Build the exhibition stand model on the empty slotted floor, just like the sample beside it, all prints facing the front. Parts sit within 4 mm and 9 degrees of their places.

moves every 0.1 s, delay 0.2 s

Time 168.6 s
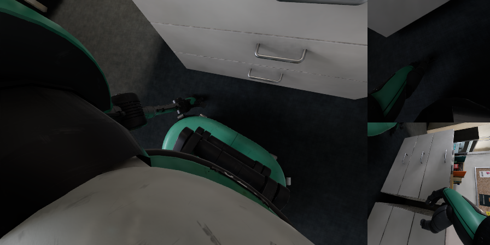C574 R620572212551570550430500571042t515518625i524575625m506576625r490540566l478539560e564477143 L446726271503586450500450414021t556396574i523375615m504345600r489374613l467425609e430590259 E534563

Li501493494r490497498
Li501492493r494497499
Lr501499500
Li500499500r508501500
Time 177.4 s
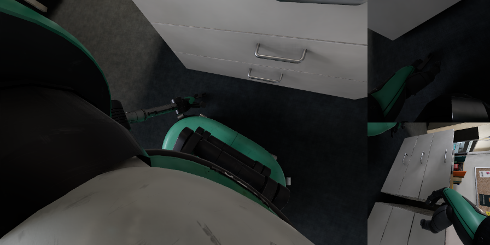C574 R620572212551570550430500571042t515518625i524575625m506576625r490540566l478539560e564477143 L446719271501587450500450413042t579431590i527356597m502391629r486418626l465444609e419587254 E534563

Lt504522505m501519500r501511497
Lt503522504m500519499
L499499501500502501500t502521503m500518498r500503499
L498500504500505501500t500515502m501517496
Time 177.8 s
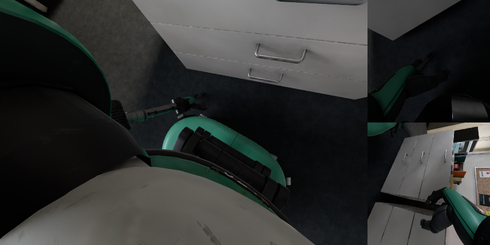C574 R620572212551570550430500571042t515518625i524575625m506576625r490540566l478539560e564477143 L446719271501587450500450413057t585458599i527356597m503415631r487436622l465444609e419587254 E534563

L497500508501510501500m501512496
L496500511501514501500t499503501m501508496
L495500512501517502500t498502501
L495500513501519502500t498501502
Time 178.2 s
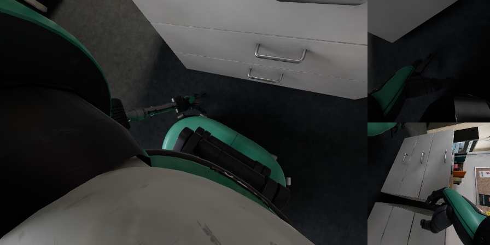C574 R620572212551570550430500571042t515518625i524575625m506576625r490540566l478539560e564477143 L445719273496587451495451413065t585475602i527356597m504434628r487437622l465444609e419587256 E534563

L495501512501520502500
L495500512501519502500t498501502
L495500513501519502500
L496500512501519502500t495501503l501500500
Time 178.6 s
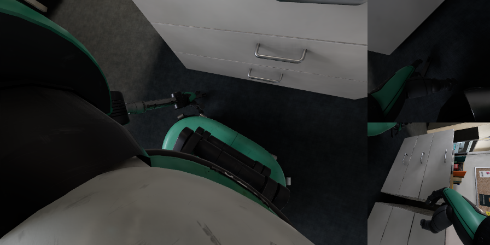C574 R620572212551570550430500571042t515518625i524575625m506576625r490540566l478539560e564477143 L442720278480587455472451417065t583477604i527356597m504437626r487437622l465445609e419587263 E534563

L496500511501519502500t486503508l499501500
L496500510501519502500t487503508
L497500510501519502500l498501500
L497501509501519502500
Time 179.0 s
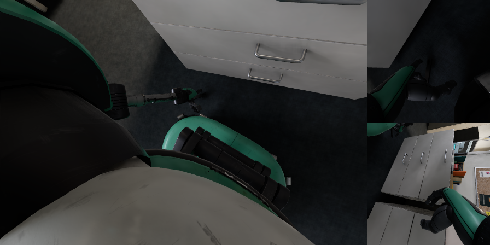C574 R620572212551570550430500571042t515518625i524575625m506576625r490540566l478539560e564477143 L439720283467587464453451427067t574479610i527356597m504437626r487437622l465445609e420586268 E534563

L497500509501519502500
L497500508501519502500
L497500508501519502500
L498500507501519502500
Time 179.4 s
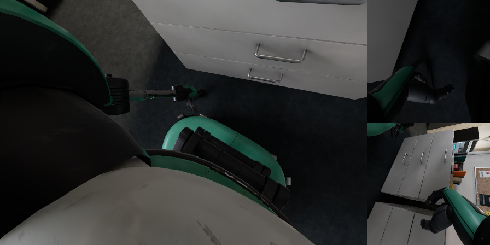C574 R620572212551570550430500571042t515518625i524575625m506576625r490540566l478539560e564477143 L438720287456586475436451441068t568480613i527356597m504437626r487437622l465444609e422586272 E534563

L498500507501519502500
L499500506501519502500
L499500505501516502500
L500500504501513502500
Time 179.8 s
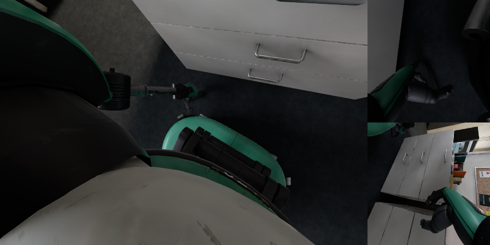C574 R620572212551570550430500571042t515518625i524575625m506576625r490540566l478539560e564477143 L437720291449585489424449459068t568480613i527356597m504437626r487437622l465444609e423586275 E534563

L499500502500508501500
L500500500500504500500
hold
hold
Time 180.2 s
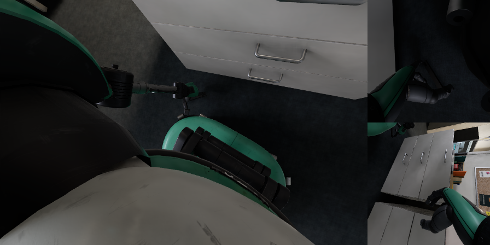C574 R620572212551570550430500571042t515518625i524575625m506576625r490540566l478539560e564477143 L436720293446584498420448471068t568480613i527356597m504437626r487437622l465444609e424585276 E534563

hold
Lt491496504
Lt488480505
Lt487470498
Lt491469494
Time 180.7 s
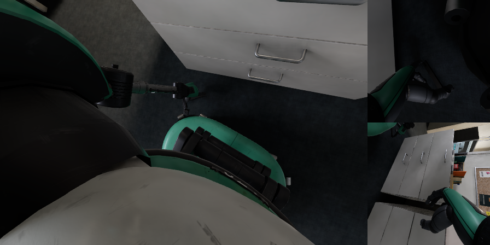C574 R620572212551570550430500571042t515518625i524575625m506576625r490540566l478539560e564477143 L436720292446584498419448471066t564478616i527356597m504437626r487437622l465444609e424585276 E534563

Lt494476492
hold
hold
Lt499498499
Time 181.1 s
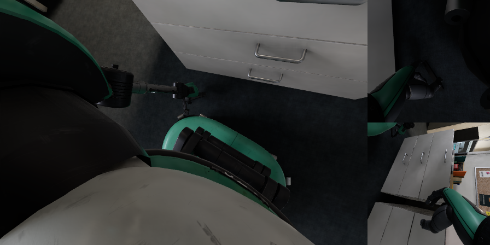C574 R620572212551570550430500571042t515518625i524575625m506576625r490540566l478539560e564477143 L436720292446584498419448471032t552444611i527356597m504437626r487437622l465444609e424585276 E534563

hold
Ll501500500
Lt502500499l502499500
hold
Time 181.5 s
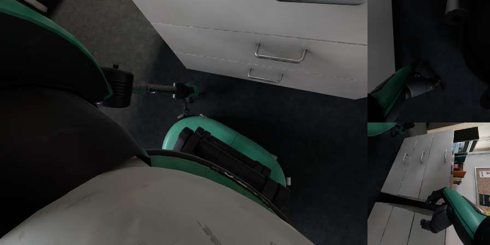C574 R620572212551570550430500571042t515518625i524575625m506576625r490540566l478539560e564477143 L436720292446584498419448471028t551440609i527356597m504437626r487437622l463445609e424585276 E534563

hold
L500501502500501500500t502500499
L501503504
L501504503499501500500t502500500
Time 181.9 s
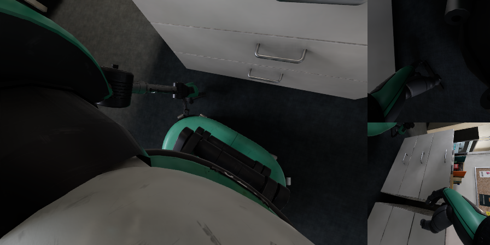C574 R620572212551570550430500571042t515518625i524575625m506576625r490540566l478539560e564477143 L436720292446584498419448471028t553440609i527356597m504437626r487437622l466444609e425585276 E534563

L499504501t502500500
L500504501500501500500t503501500
L500504500t503502500
L500503500t503502500
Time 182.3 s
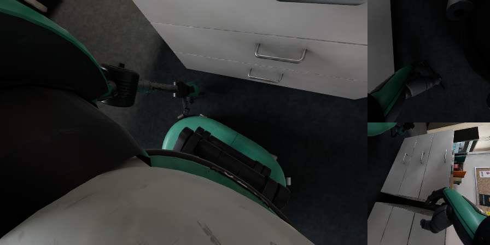C574 R620572212551570550430500571042t515518625i524575625m506576625r490540566l478539560e564477143 L436722294446584498419448473028t556440608i527356597m504437626r487437622l466444609e429587277 E534563

L500502500t503501500
hold
Lt502500500
Lt502500499
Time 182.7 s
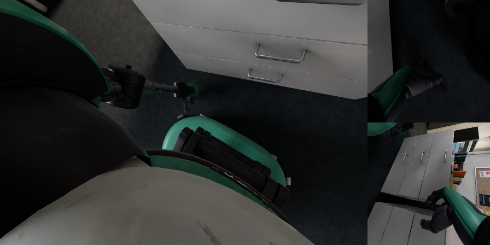C574 R620572212551570550430500571042t515518625i524575625m506576625r490540566l478539560e564477143 L436723294446584499419448473030t559442608i527356597m504437626r487437622l466444609e431587276 E534563

hold
Lt502500499
Lt501499498
Lt501498498
hold
Lt500498498
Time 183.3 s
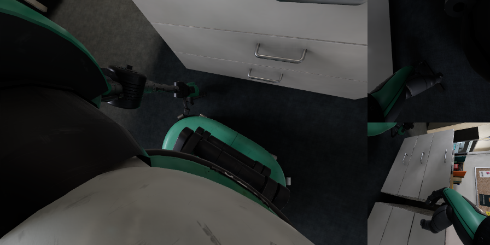C574 R620572212551570550430500571042t515518625i524575625m506576625r490540566l478539560e564477143 L436723294446584499419448473029t563441606i527356597m504437626r487437622l466444609e432587276 E534563

L499500499501500501500t501498498
hold
L500500499501500501500t502499499
L500500500501500501500t502500499
L500500499501500501500t503501499
